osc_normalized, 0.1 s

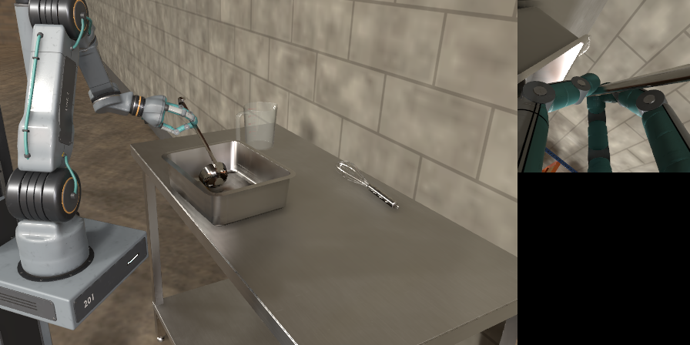R 164 503 171, 79 54 -30, 17 29 94, 1, tips 0 -13 146, -2 2 143, -9 -4 145. Camera 794 -723 604, -30 87 -40, 94 33 2

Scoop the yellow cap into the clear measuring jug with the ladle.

[0.021, 0.022, 0.008, -0.057, 0.050, 0.014, 0.47, 0.000, 0.000, 0.000, 0.000, 0.000, 0.000, 0.000, 0.000, 0.000]
